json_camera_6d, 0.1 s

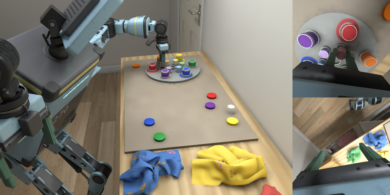R -232 123 508, 6 85 53, 32 -52 79, 110. L 96 -210 1485, 6 85 52, -20 -50 84, 29. Base. Camera 1484, -6 -85 -53
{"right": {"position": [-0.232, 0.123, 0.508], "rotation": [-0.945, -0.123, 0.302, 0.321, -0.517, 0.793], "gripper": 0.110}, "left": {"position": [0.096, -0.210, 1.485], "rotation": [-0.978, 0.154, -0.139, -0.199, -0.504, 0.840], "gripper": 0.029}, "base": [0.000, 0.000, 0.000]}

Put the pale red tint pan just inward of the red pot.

{"right": {"position": [-0.232, 0.123, 0.508], "rotation": [-0.945, -0.123, 0.302, 0.321, -0.518, 0.793], "gripper": 0.110}, "left": {"position": [0.097, -0.207, 1.486], "rotation": [-0.978, 0.154, -0.140, -0.200, -0.504, 0.840], "gripper": 0.000}, "base": [0.000, 0.000, 0.000]}
